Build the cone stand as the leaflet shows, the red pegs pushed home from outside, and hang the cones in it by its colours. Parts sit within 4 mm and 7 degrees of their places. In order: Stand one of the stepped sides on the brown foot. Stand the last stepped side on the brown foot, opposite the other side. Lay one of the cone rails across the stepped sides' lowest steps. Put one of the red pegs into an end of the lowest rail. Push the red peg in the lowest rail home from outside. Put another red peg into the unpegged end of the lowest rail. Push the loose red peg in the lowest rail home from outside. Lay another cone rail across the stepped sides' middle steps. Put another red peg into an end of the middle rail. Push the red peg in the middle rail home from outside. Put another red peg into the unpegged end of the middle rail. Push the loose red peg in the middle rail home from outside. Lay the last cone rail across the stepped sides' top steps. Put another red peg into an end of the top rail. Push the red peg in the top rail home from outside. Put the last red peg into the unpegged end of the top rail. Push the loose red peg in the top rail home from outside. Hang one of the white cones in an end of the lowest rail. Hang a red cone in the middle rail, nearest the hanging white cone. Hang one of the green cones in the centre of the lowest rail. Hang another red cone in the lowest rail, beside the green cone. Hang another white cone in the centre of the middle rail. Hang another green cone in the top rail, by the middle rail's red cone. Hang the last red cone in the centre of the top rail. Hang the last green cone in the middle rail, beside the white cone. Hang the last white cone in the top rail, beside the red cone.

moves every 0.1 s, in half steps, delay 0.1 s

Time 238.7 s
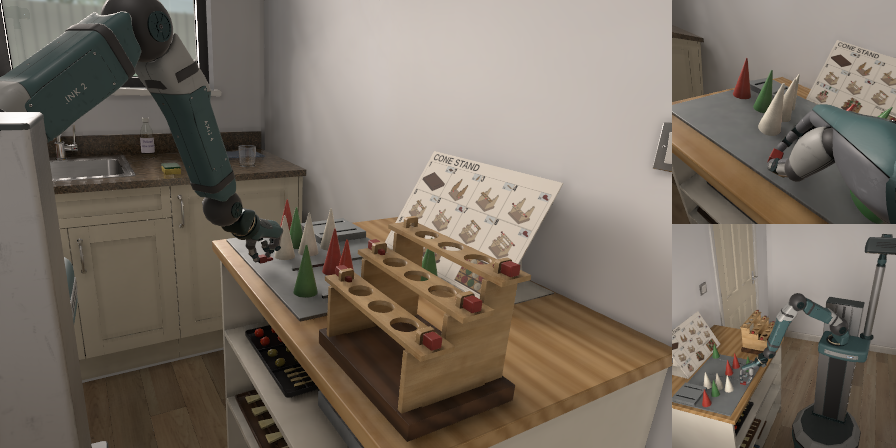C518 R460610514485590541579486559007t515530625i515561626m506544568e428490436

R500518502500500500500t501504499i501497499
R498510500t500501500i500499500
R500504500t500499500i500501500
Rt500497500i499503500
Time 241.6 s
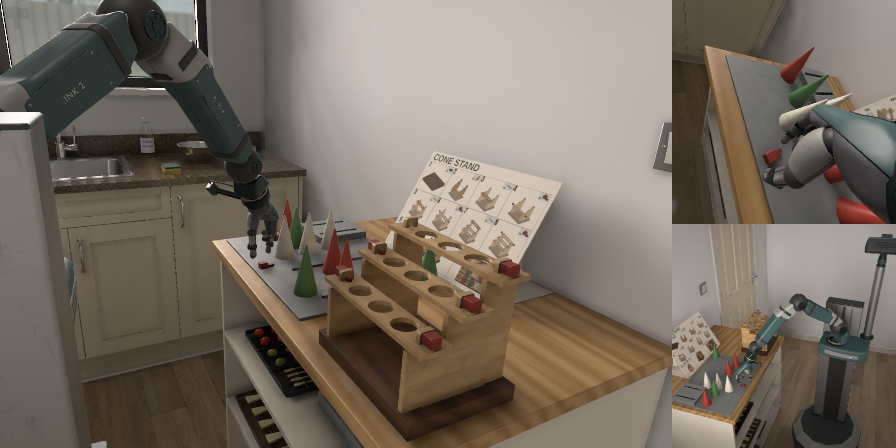C518 R460607516494599488543514589029t515516625i515578625m507544574e426490438

R508526492500502500500
R514510485500504500500
R517502480500504500500
R516500477500504500500
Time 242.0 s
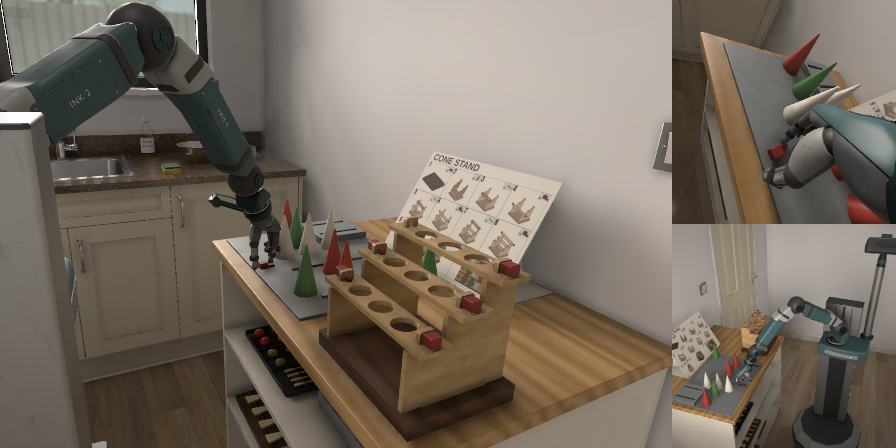C518 R461613514493599488545514588029t515516625i515578625m507544574e428493439

R512500474500504500500
R511500472500504500500
R505500472500504500500
R501496478t500507500i500494500
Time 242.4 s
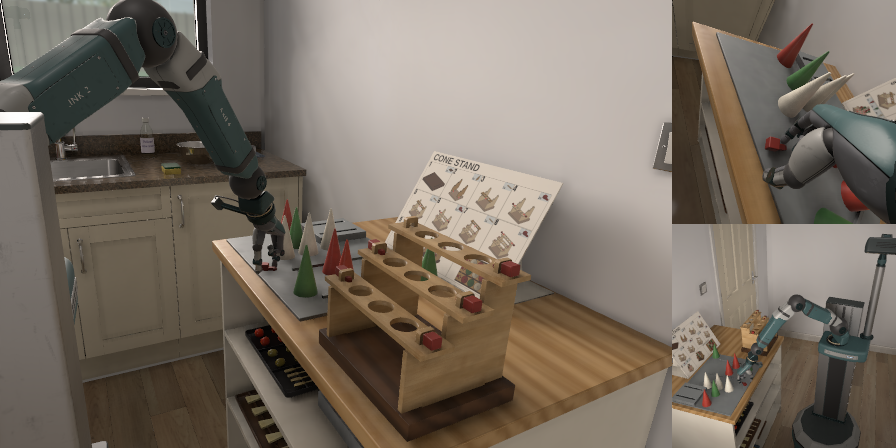C518 R464613509493599488547514587029t515516625i515578625m507544574e429491437

R503484488t500512500i500488500
R502470500502500499500t500503500i500498500
R492466517510496494500t500506499i500495499m500500498
R483468527517492488500t500501499i500498499m500500501
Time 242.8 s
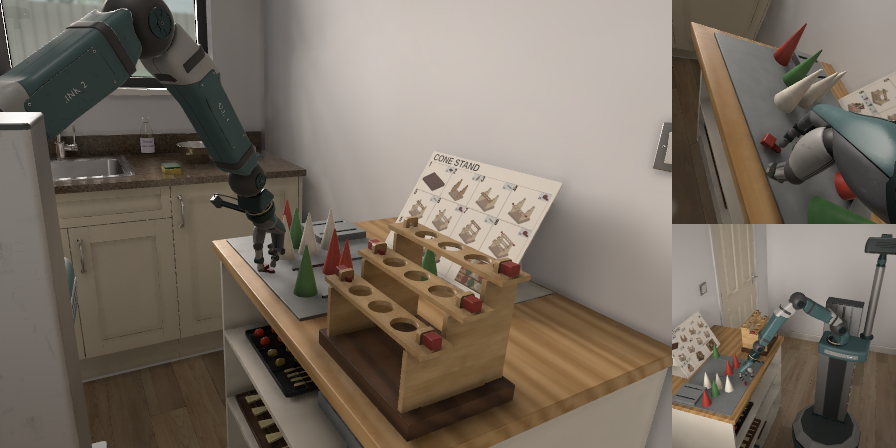C518 R464610507494599489548513587017t515524625i515570626m507544574e429488435

R481478526520490486500t500505499i500493499m500500499
R485488521515492489500t500504499m500500497
R491494512510496494500
R497498505t500498501i500502501m500500502
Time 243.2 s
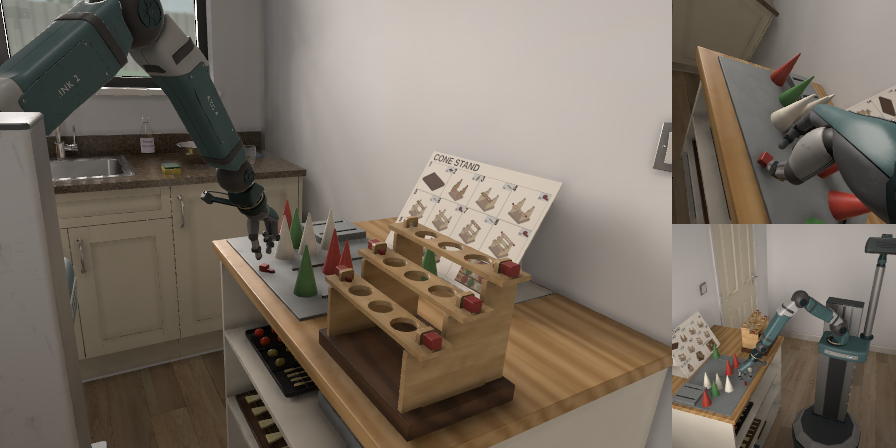C518 R462605512502600501544498590011t515528624i515565624m507544572e426485434

Rt500502500i500498500m500500502
Rt500499500i500501500m499500503
R500502500t500499500i500501500
R500512498500502502500t500502500i500498500m499500500
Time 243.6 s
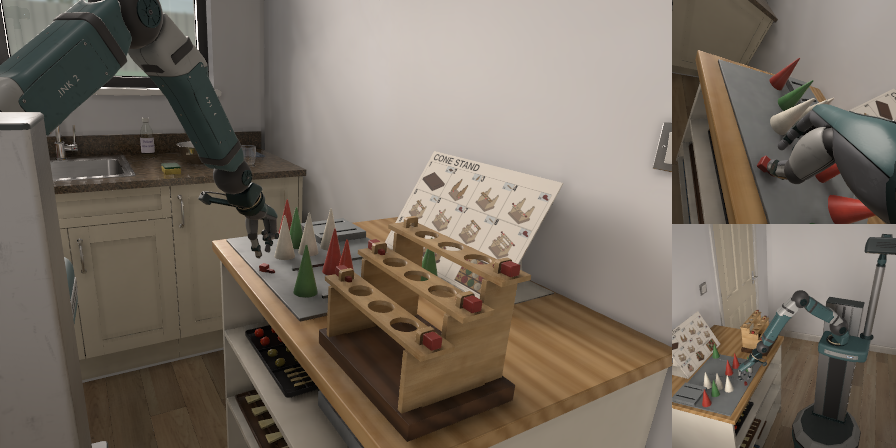C518 R461605513503600503543496590010t515529624i515564625m506543573e425485434

R500524498t500504499i500496499m500500497
R502532499500502502500
R502534499t500498501i500502501m500500502
R502528499502502500500t500501500i500500501m500500502
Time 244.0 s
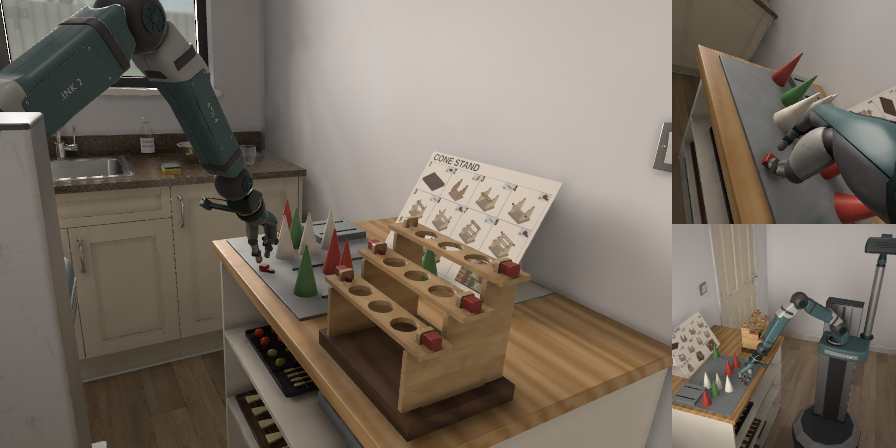C518 R461609512502600502544497590006t515531623i516562624m506543571e427488436

R502522499t500501501m500500502
R500512498t500503500i500496500
R500504500t500503501i500496500
Rt500501500i500498500
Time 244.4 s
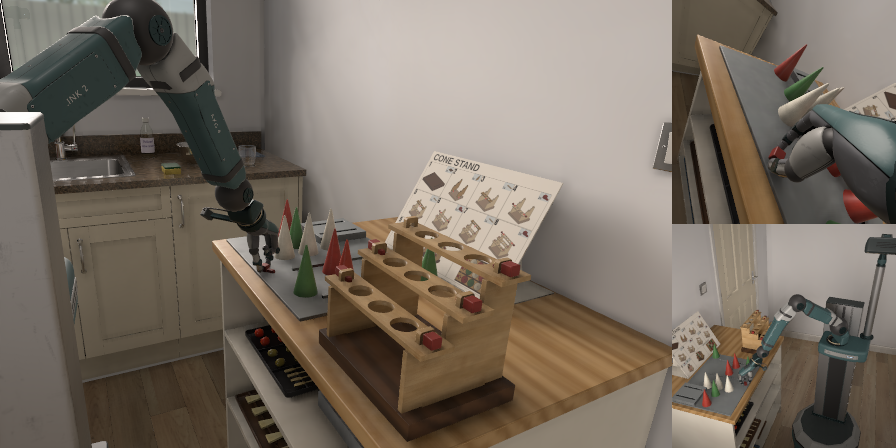C518 R462614512502600503545496589006t515531624i516563625m506543574e428491437

R500502500500502502500t500504499i500496499m500500498
R500502498504514509500m500500497
R503502497510528517500t500507498i501494498m500500497
R505502495522546528500t500506499m500500497
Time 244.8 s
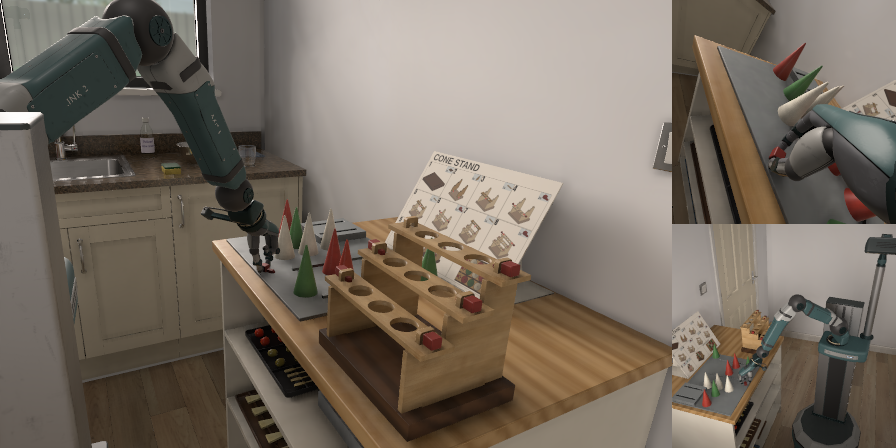C518 R462614512499600504549497587005t515532624i515561626m506543572e428491437

R506502493529556534500m500500497
R504502493528548529500m500500497
R501500494522532520500
R500502498512518511500
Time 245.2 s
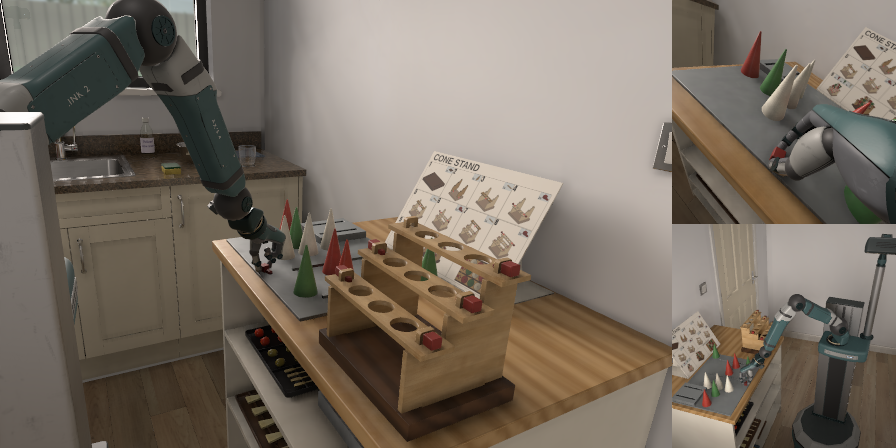C518 R462614512483595525576497565005t515532625i516561625m506544568e429491437

R502498500
R502484499t501506498m500501499
R507466498
R524442495499502498500
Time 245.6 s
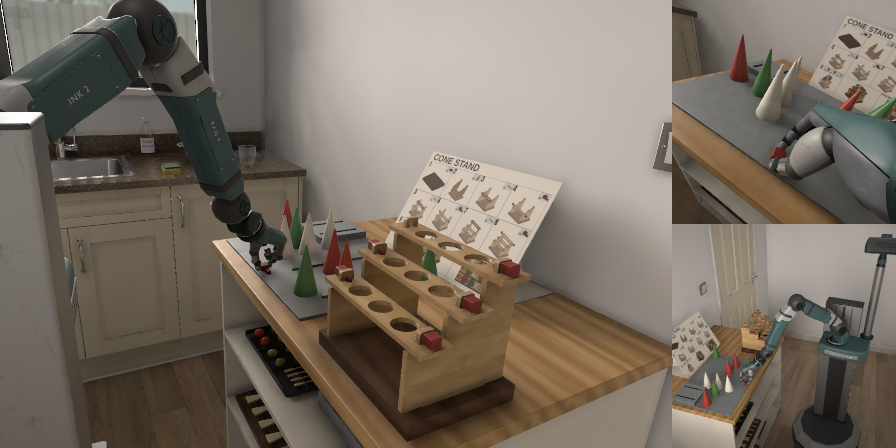C518 R462613512480593531581497559005t515532625i516561625m506544567e429490436

R545422492499504498500
R562406488497506497500
R571398486495508497500
R576396485495508497500
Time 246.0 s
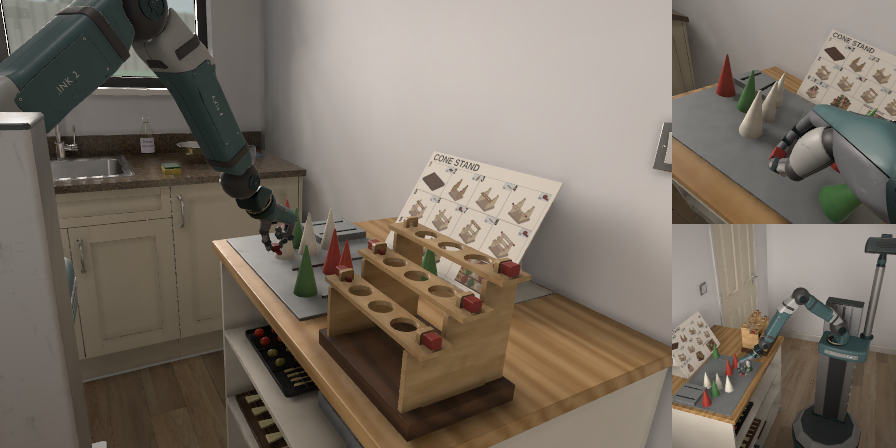C518 R470598510483594531583497556005t515532624i516561625m506544567e429482429

R578396486497508497500
R578396484495508497500
R576396483495506497500
R574400485495506497500
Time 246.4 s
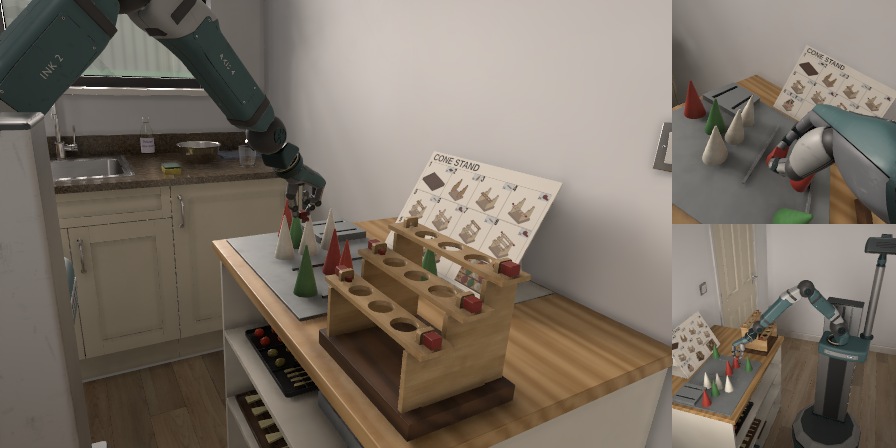C518 R486576507486595528586497552005t515532624i516561625m506544567e429474419

R567410487497506497500
R552434490
R532458493499502498500
R517480496
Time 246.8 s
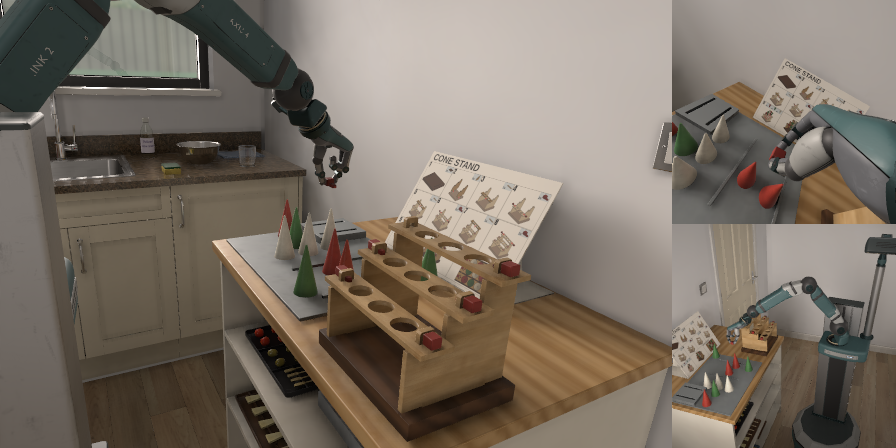C518 R500557505489596526587497549005t515532624i516561625m506544567e430471414

hold
hold
R500500500
hold
B493500500
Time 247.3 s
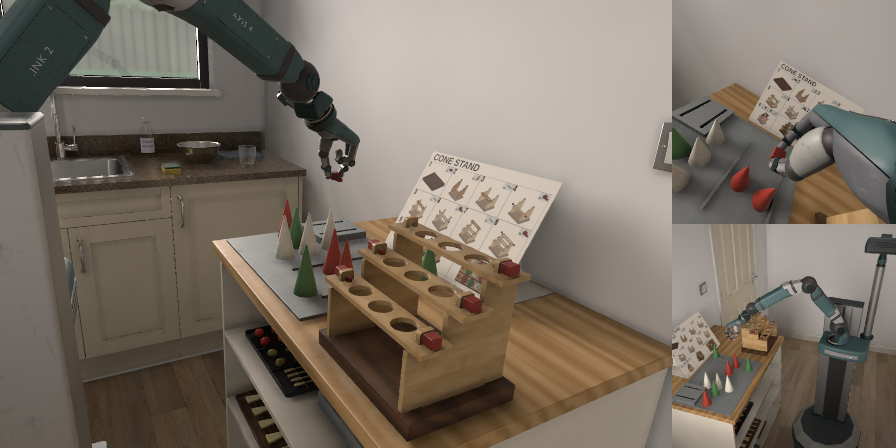C518 R502555504490596526588496548005t515532624i516561625m506544567e430471413

B481500500
B466500500
B454500499
B445500498
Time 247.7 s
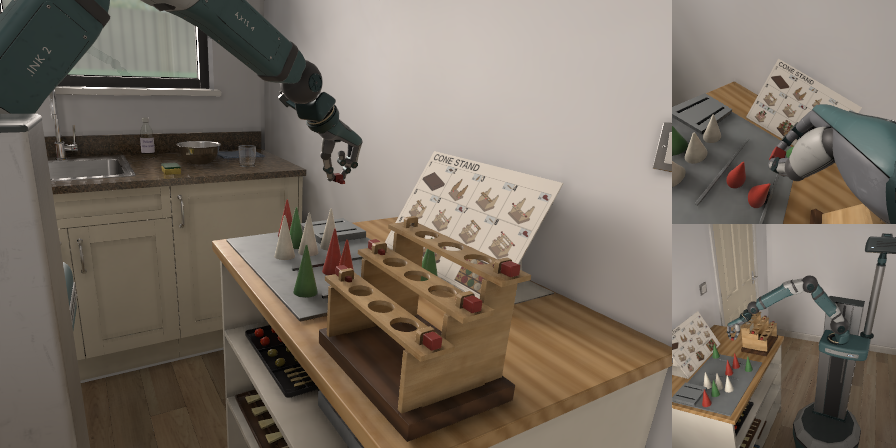C518 R504555499490596526587496549005t515532624i516561625m506544567e433471407

B440500498
B437500499
B438500499
Rt502506499i500495499 B442500500
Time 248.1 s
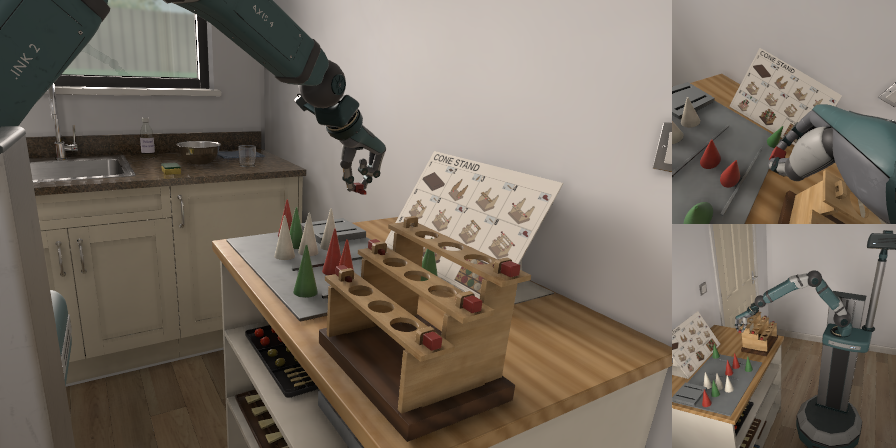C518 R515555476490596526587496548005t515532624i516561625m506544567e443471384

B450500500
B460500500
B473500500
B487500500
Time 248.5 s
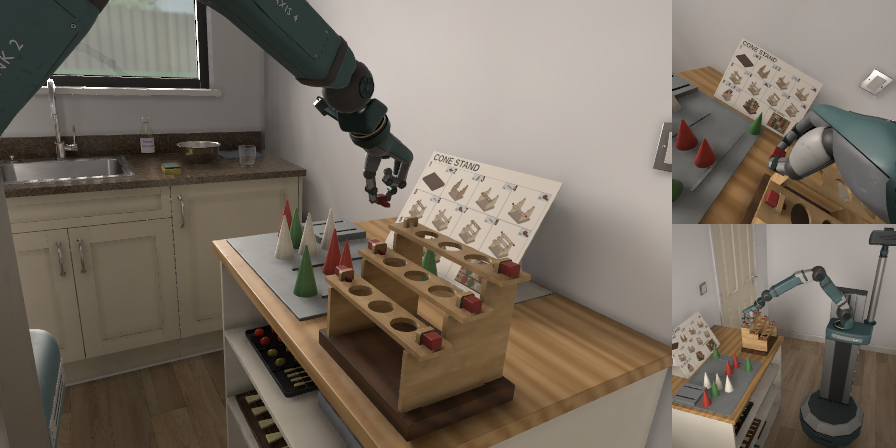C518 R524555455490596526587496548005t516533624i515562626m506544567e452471365

hold
hold
hold
hold
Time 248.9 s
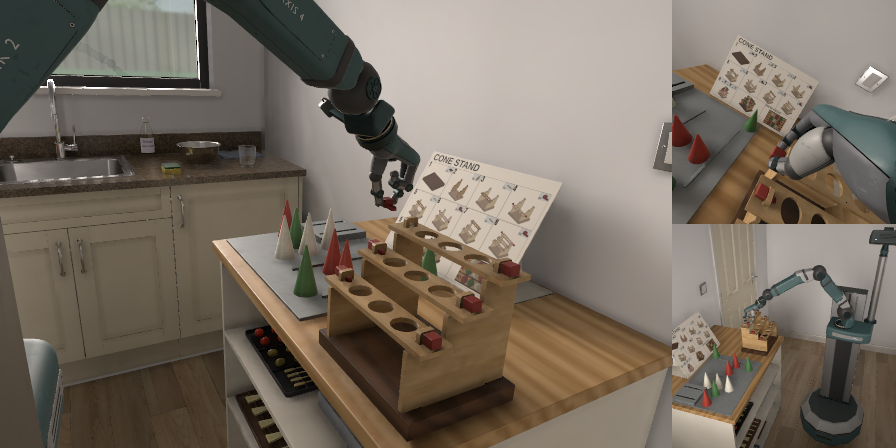C518 R526555453490596526588496548005t516533624i515562626m506544567e454471362

hold
hold
hold
hold
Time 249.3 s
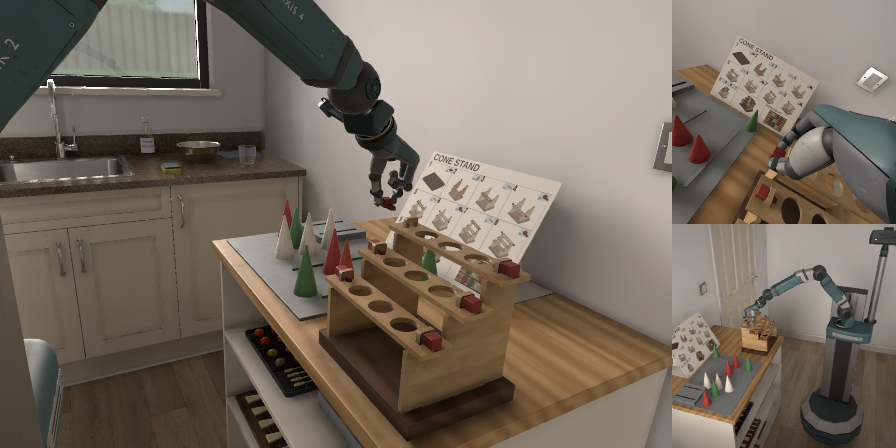C518 R526555453490596526587496548005t516533624i515562626m506544567e454471362

R510500511t499506498
R519502523502502500500t500509497i502491497
R529508534t500513496i502487496m500500498
R532514539501502502500i502486496m500500497
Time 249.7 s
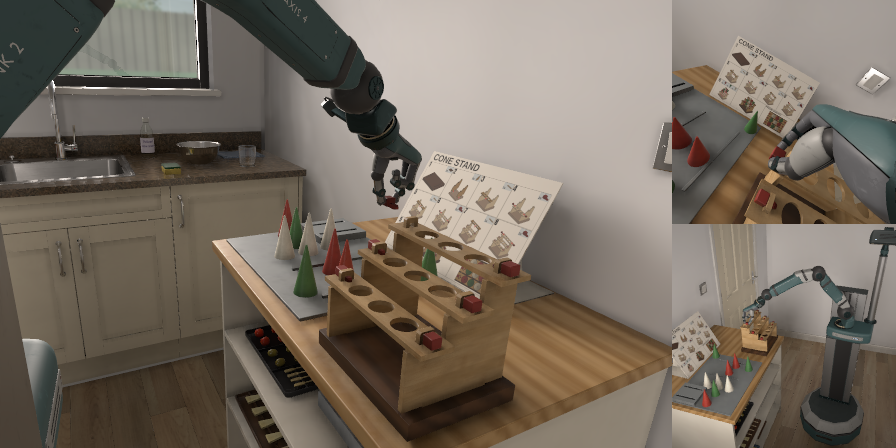C518 R528555455490596527588496548005t516533624i515561626m506544567e455473363

R521522526t501513496i502487496
R510526511
R502518500m500500499
hold
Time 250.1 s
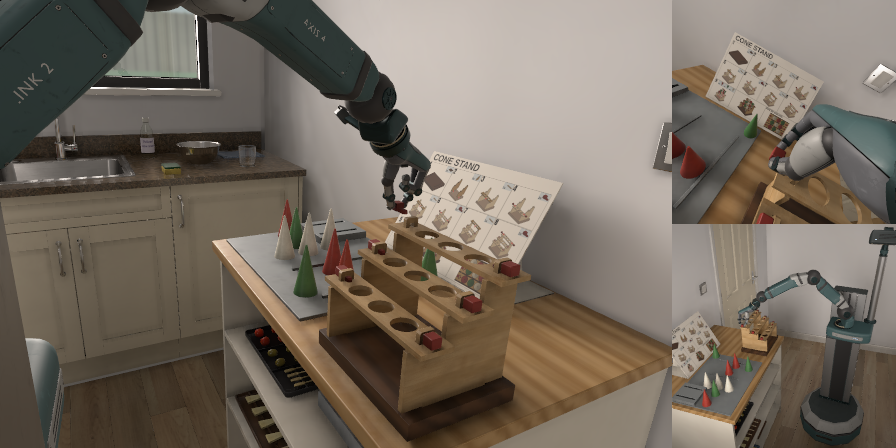C518 R532559461489596527588497547004t515533624i516561626m506545564e459478368

hold
hold
R500508498
R501516496502502500500
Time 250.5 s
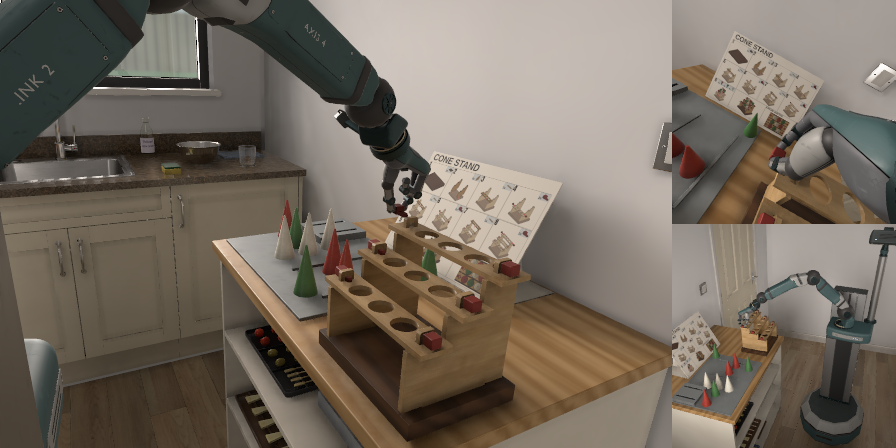C518 R532560461489596527588497547004t515533624i516561626m506545563e460479368

R504516493
R506508491
R507504489498500500500
R507502487
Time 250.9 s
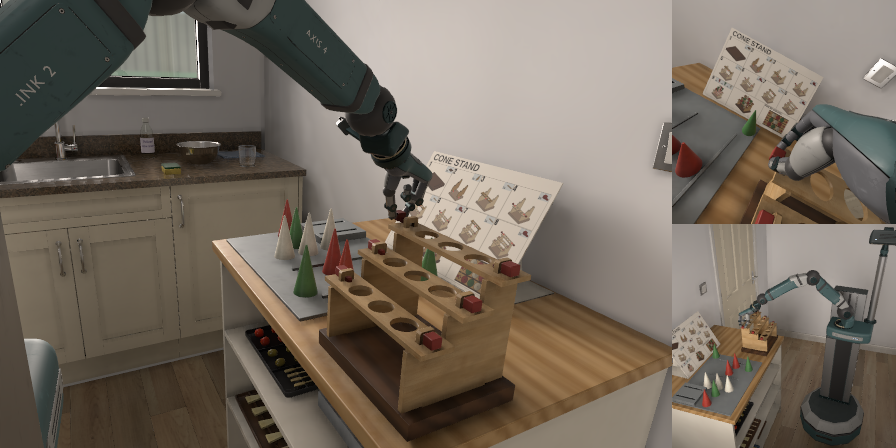C518 R533563459490595528589496546004t515533624i516561626m506545563e460479368

R508500485498500500500
R508500483499500498500
R509500482
R508498483498500500500
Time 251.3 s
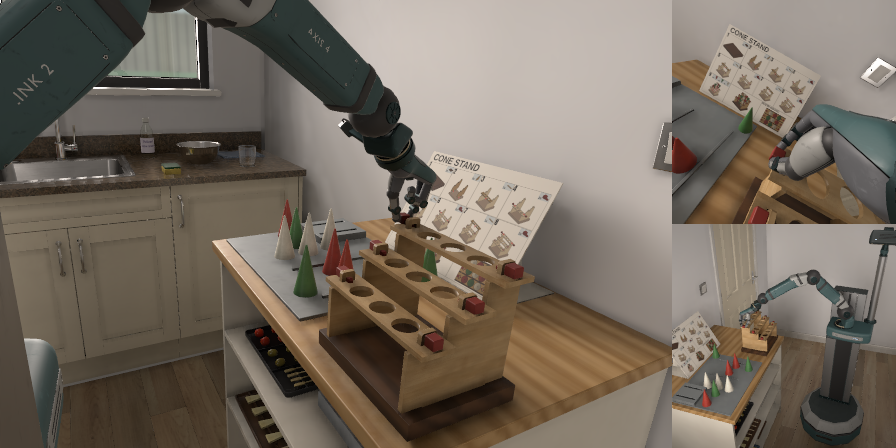C518 R535563456491596526589496546004t515533624i516561626m506545563e461479367

R507498489
R503500497
R499500504
R496500509
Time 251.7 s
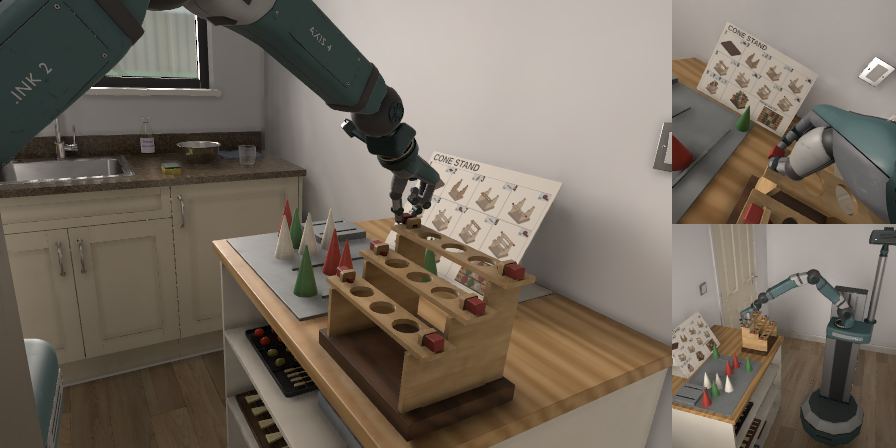C518 R536563455491596526589496546004t516533624i516561626m506545563e461478366

R493500511502500500500
R493500511
R496500507
hold
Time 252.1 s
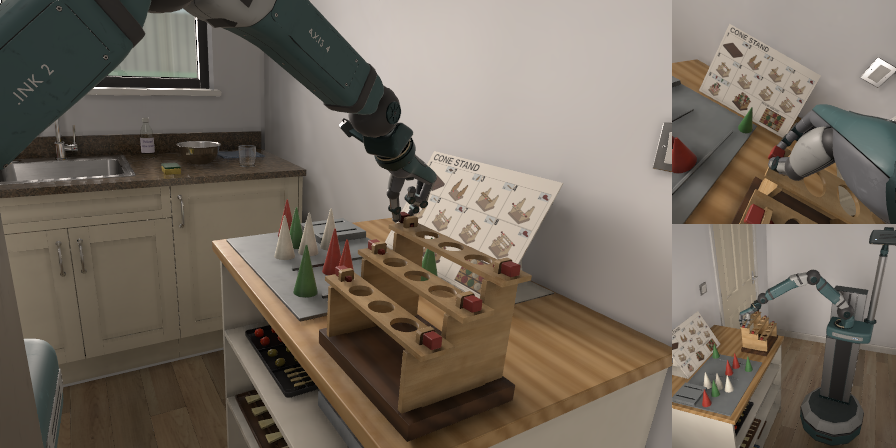C518 R534563457490596526589496546004t515533624i516561626m506545563e461479367

hold
Rt501510497i501490497
Rt500503499i500497499
Rt500499500i500501500
Rt500497500i500503500
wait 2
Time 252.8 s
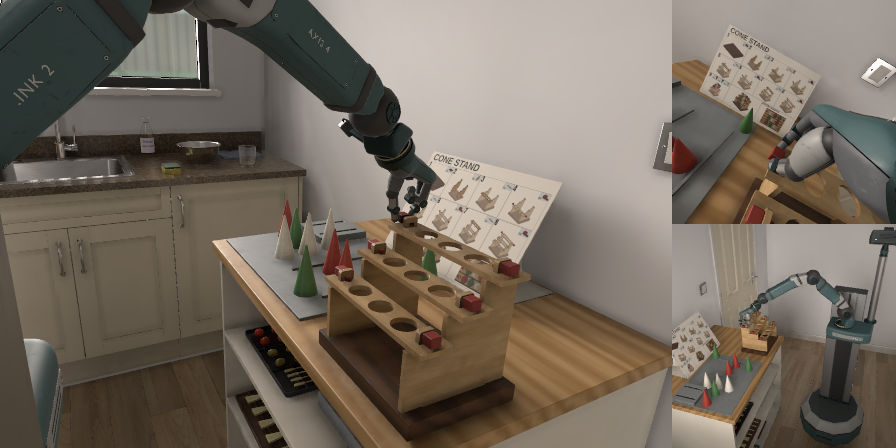C518 R534563457490596527589496546008t515531624i516563626m506545563e461479367

R498498500i500501500m500500502
R498484500m500497504
R500470500498496500500t500494500i500505500m500499507
R500466502487484493500t500487500i500513499m500500504
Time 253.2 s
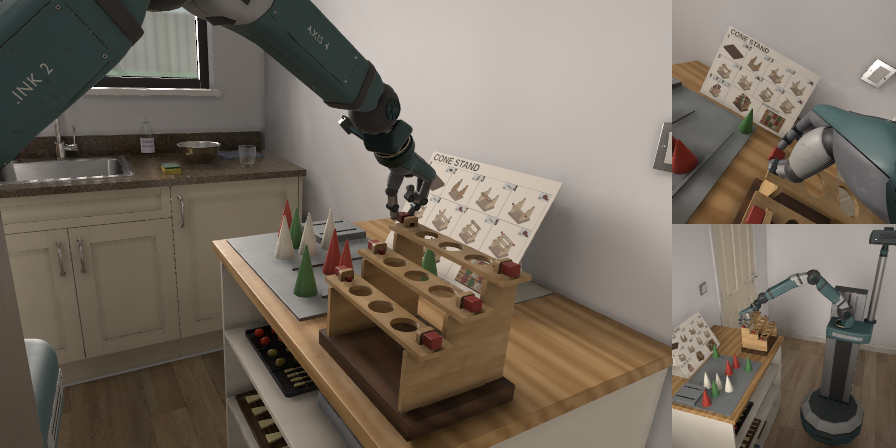C518 R534561457490596526589496546009t515530624i516565626m506543566e460478367

R499474504476468488500t500488500i500511500m500500503
R499486506466452477500m500500505
R496494507462440470500
R493498504463432464500m500501503
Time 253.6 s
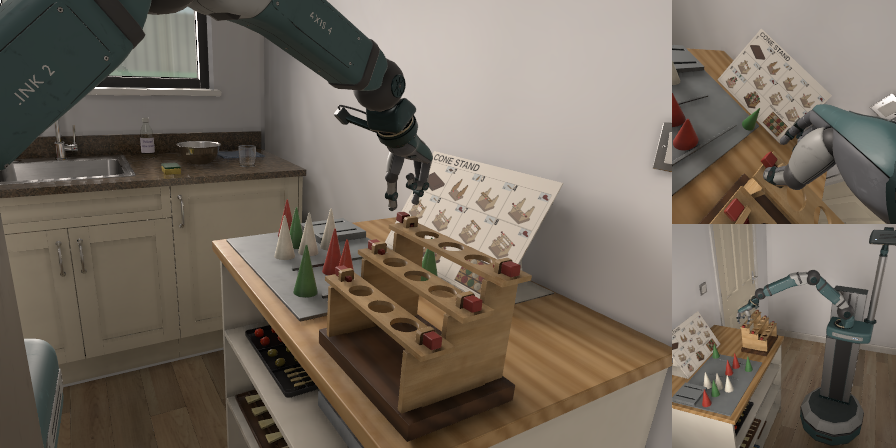C518 R534557457498600506572497569027t515517624i516576626m506543572e460479368

R491500502466432461500
R492500500472432454500
R490500498477434449500
R489502495483438444500
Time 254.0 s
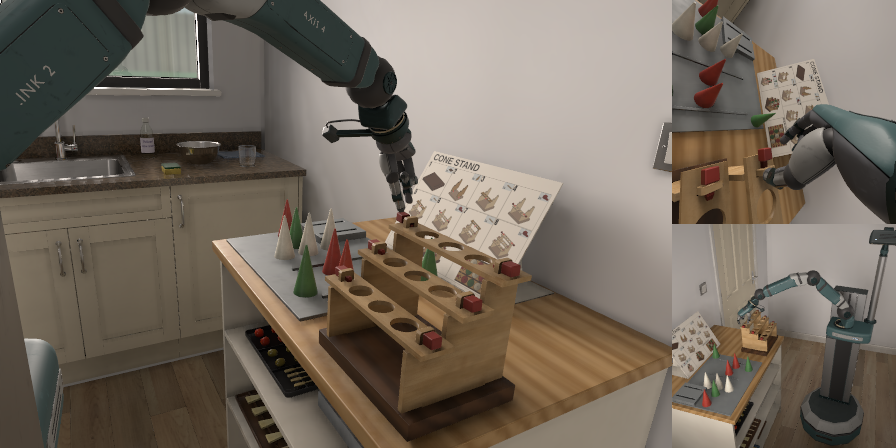C518 R534556457530595490530500595028t515517624i516577626m506543574e459479369

R489504493488442439500
R490508491493448435500
R492508492496456431500
R494508490502466433500
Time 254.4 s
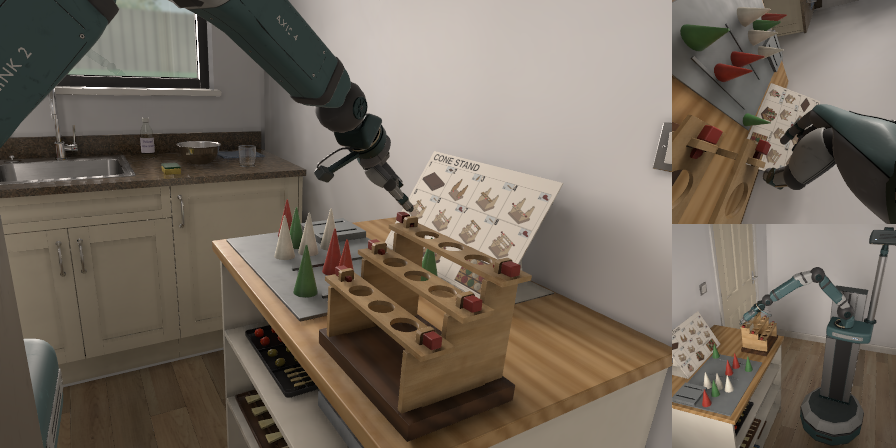C518 R534557456571571504491504600028t515517624i516577626m506543574e454473366

R496508493505474437500
R497506495505484452500
R499504496503492470500
R500502498501496486500
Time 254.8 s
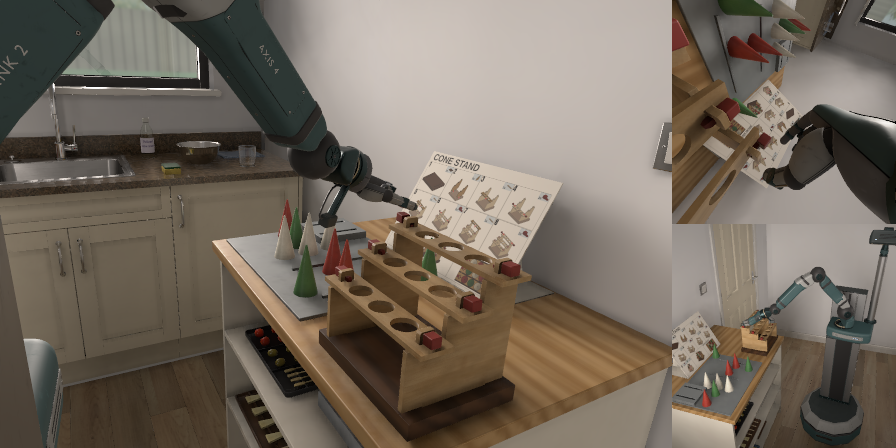C518 R533557455591538519476508597028t515517624i516577626m506543574e453473365

hold
R500500500
hold
R500500500502500500500
R502508500504502501500
R502518500506502501500
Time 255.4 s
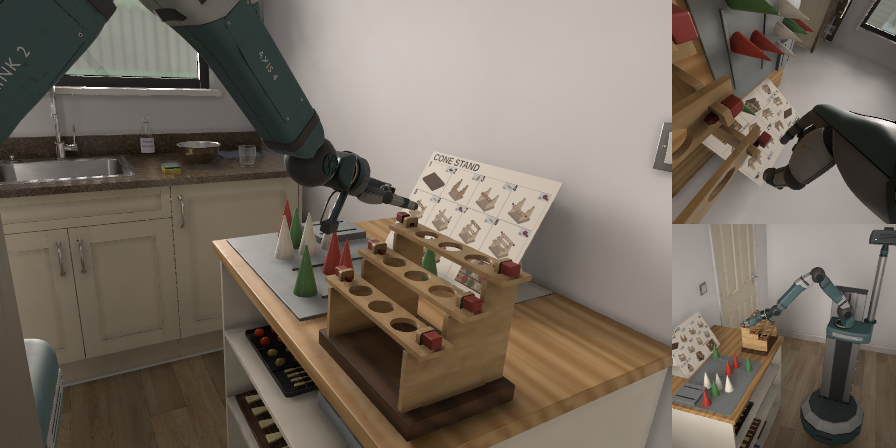C518 R533557455592534520476508597028t515517624i516577626m506543574e453473366

R502524500
R500526500504502501500
R500524500
R500520500
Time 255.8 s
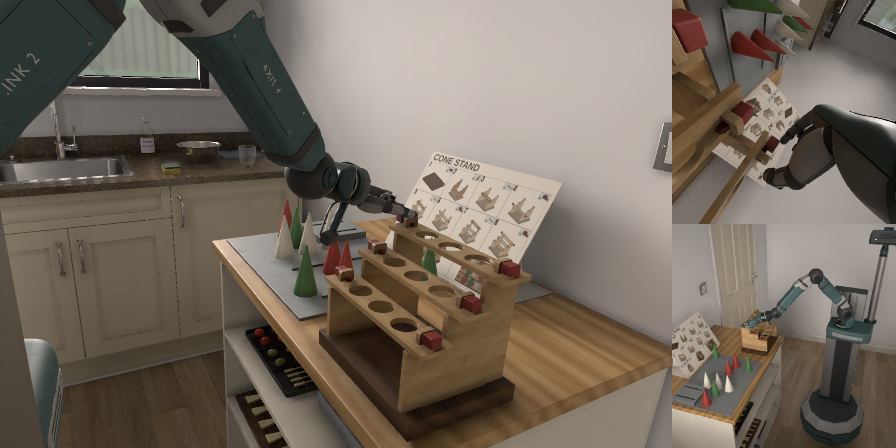C518 R534561455592534520477504597028t515517624i516577626m506543574e455476368

R500512500
Rt500505500i500495500
R500500498498500500500
R501500496496500499500t500505500i500494500
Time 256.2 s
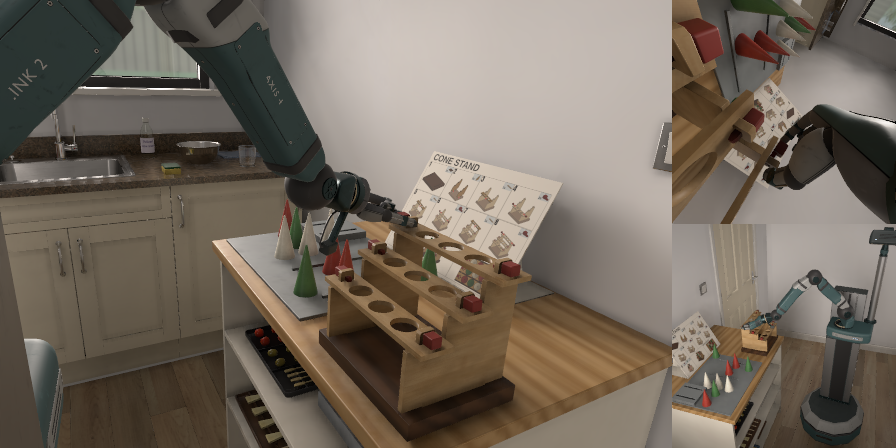C518 R534564455592534520477504597027t515518624i516576626m506543574e456477369

R501500494496500499500t500501500i500498499
R501500494496500499500t500507499i500491498m500500499
Rt501516497i502482496m500500497
R499500498t502526493i503474492
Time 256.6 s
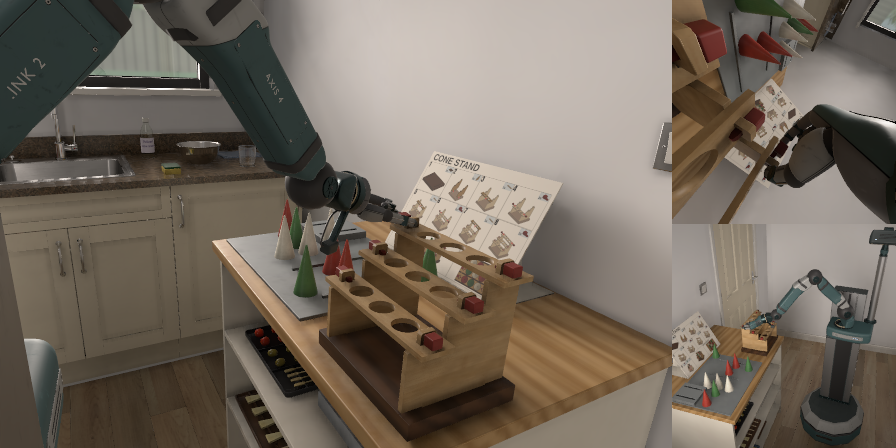C518 R534564454592534520477507597023t515520624i515572625m506544574e456477369

Rt502524494i503477494m500500497
Ri503480494m500500497
Rt502523493i504477492m500500497
Rt502526492i504474491m500500497
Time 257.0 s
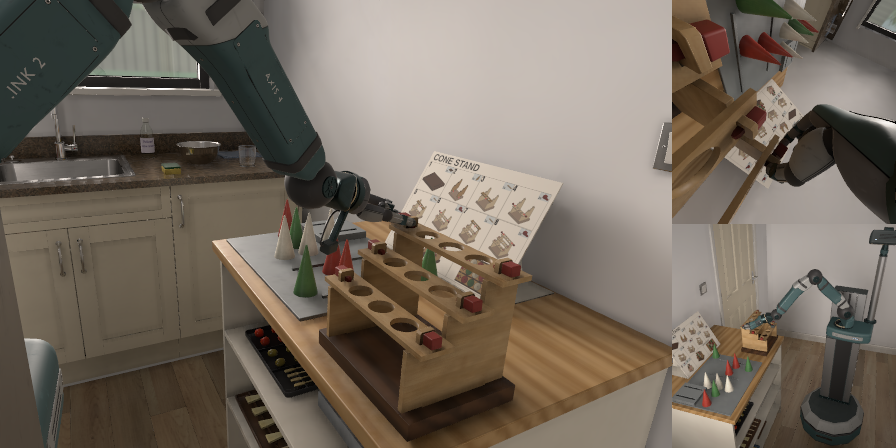C518 R534564454592534520477507597016t515525624i515568625m507544570e456477369

Rm500500497
Rt503525492m500500497
hold
Rm500500497
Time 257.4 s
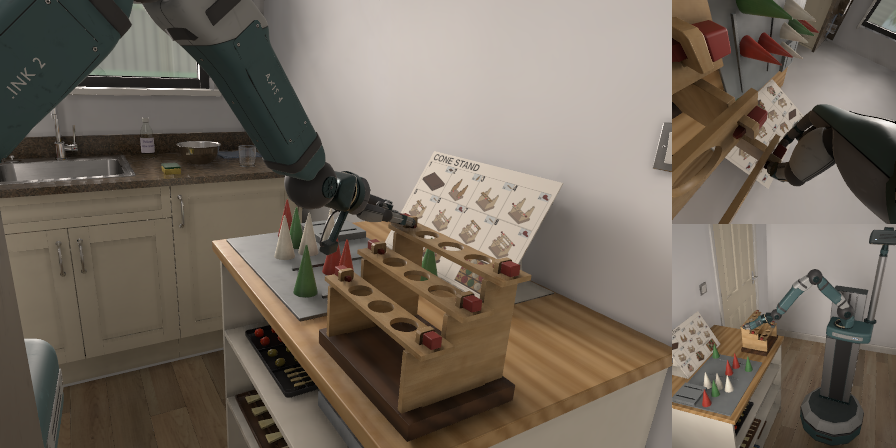C518 R534564454592534520477507597014t514526624i515566624m507544566e456477369

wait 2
Rm500501499
R500498498
R501498496
hold
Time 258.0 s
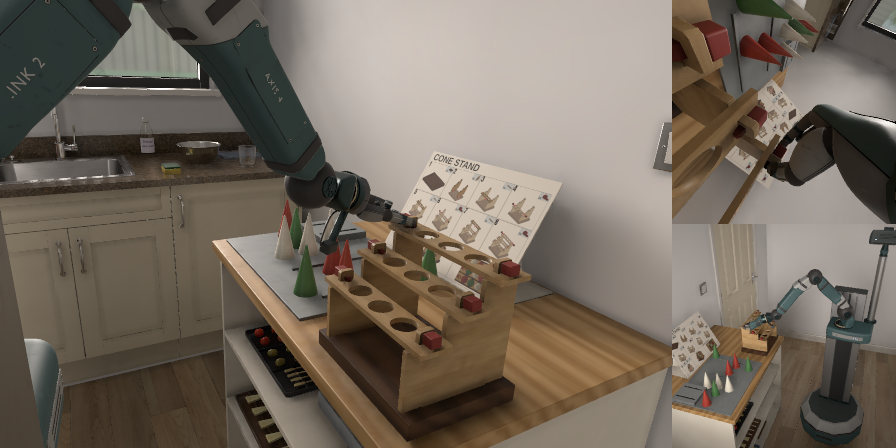C518 R534564454592534520477507597014t514526624i515566625m507545563e456476369

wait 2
Rt502513497i502487497
Rt499500500i500499500
Rt500498500i500502500
Rt500497500i500503500
hold
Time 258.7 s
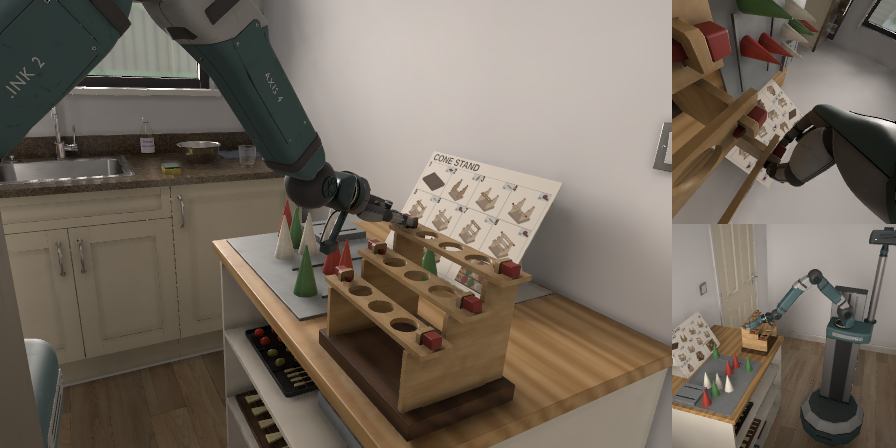C518 R534564454592534520477507597017t514524624i515569625m507545563e456476368

hold
R502492500
R502478500
R500466500
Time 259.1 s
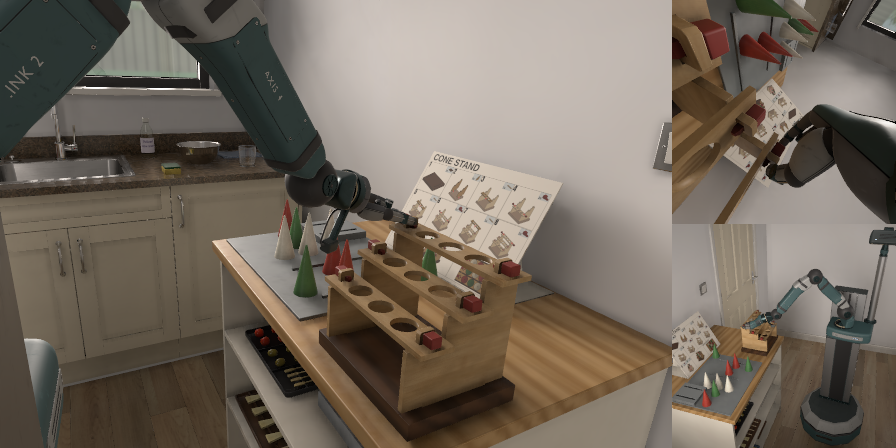C518 R534564454592534520477507597019t514523624i515570625m507545563e456476368

R499464498t501499500m500499505
R498472500i500501500m500498507
R500486500m500499509
Ri500501500
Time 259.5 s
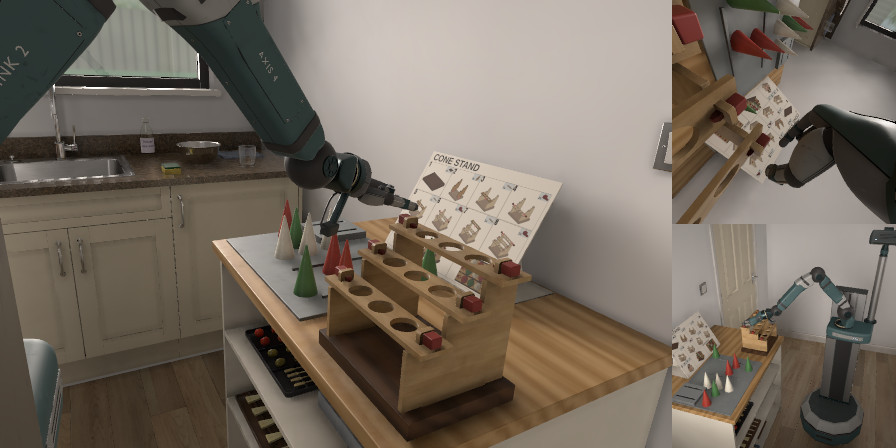C518 R534557453592534520477507597019t515522624i515571625m507543568e453473365

Ri500501500m500501504
hold
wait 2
R500502502m500500501
hold
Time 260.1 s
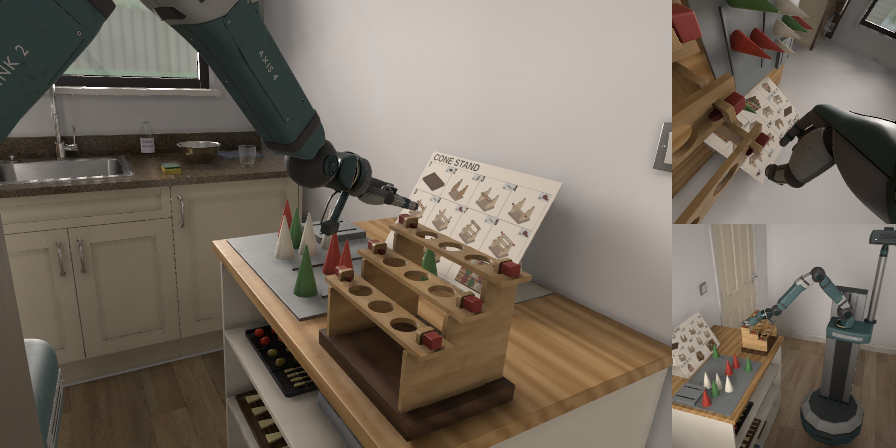C518 R534557453592534519477507597020t515522624i515572625m507544574e453473365

hold
hold
B504500496
B517500486
R500500502 B533499474
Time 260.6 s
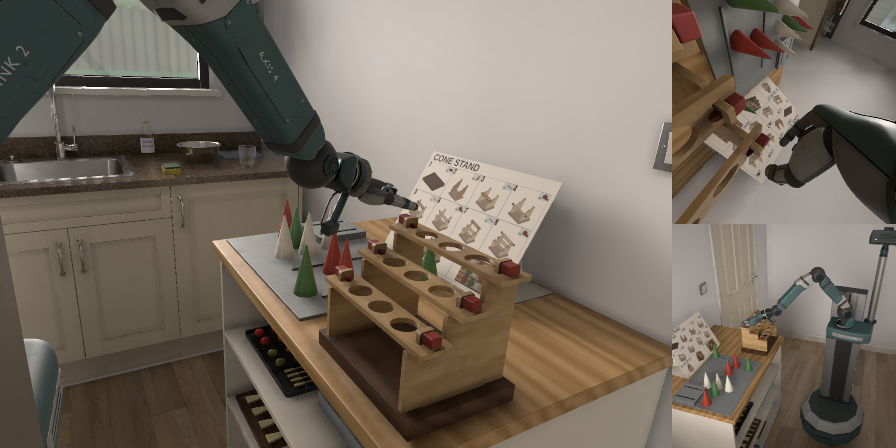C518 R534557453592534519477507597020t515522624i515572625m507544574e453473366

R499502506 B544499465
B545499464
B536499471
B520500482
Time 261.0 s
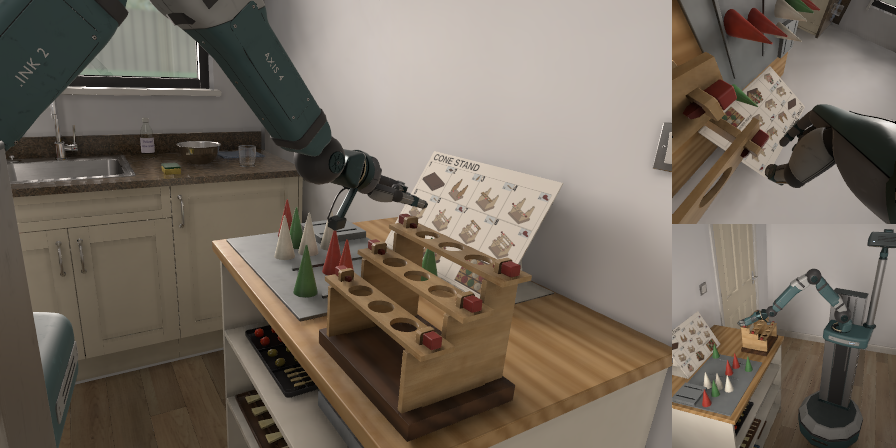C518 R540557459593534511486507599020t515522624i515572625m507544574e452473378

R501498496 B510500501
B515500522
R498500501 B528501541
R493502511 B539502553
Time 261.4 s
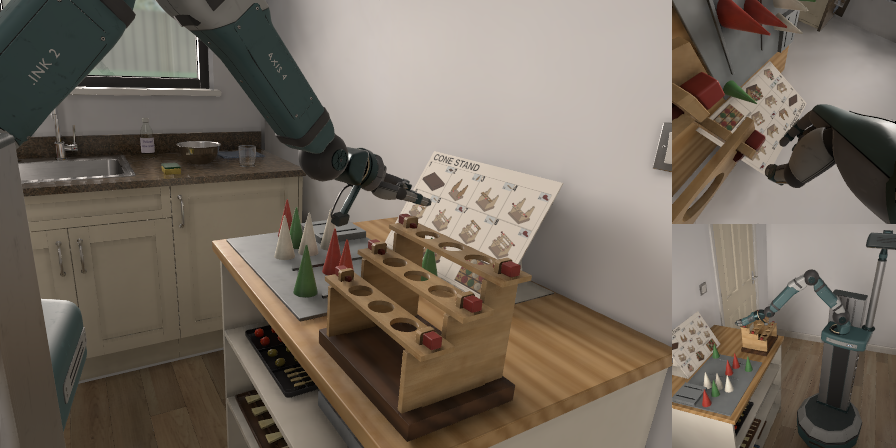C518 R540556463593534510487506599021t515522624i515572625m507544574e450473385

B542502556
R500498498 B537501548
R501498496500500500500 B524501533
R503500497 B510500515
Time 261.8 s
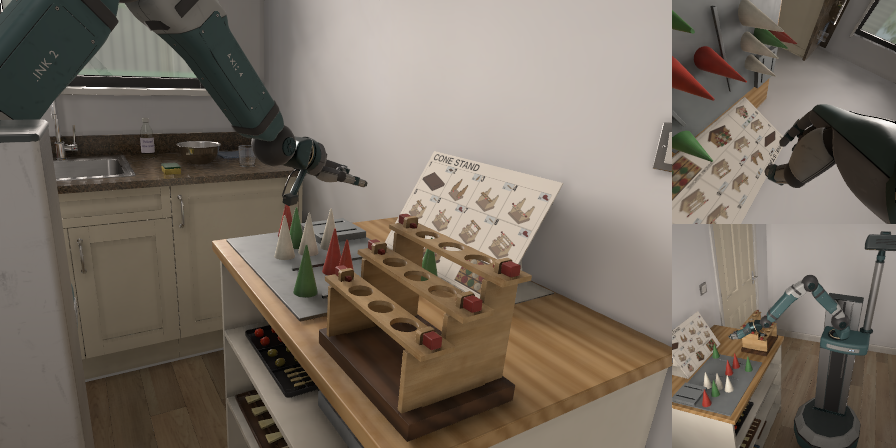C518 R511557497591534524472507596021t515522624i515572625m507544574e435473404

R505498495
R503498495
hold
hold
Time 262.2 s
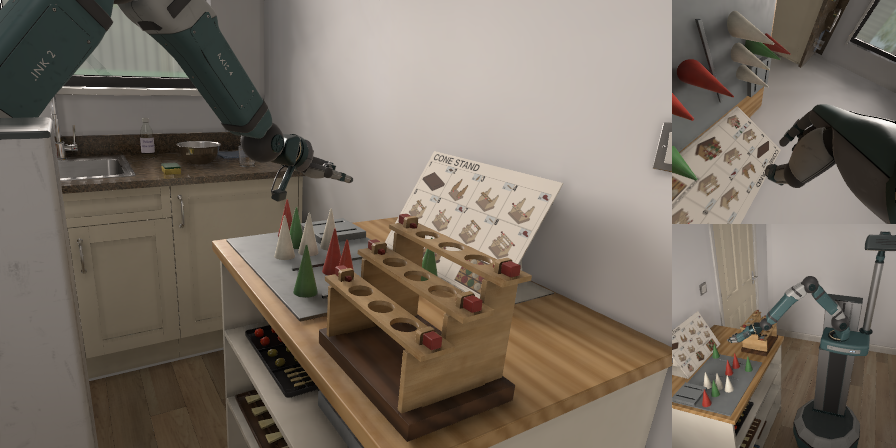C518 R506557501590534527469507595021t515522624i515572625m507544574e433473407

hold
hold
hold
hold
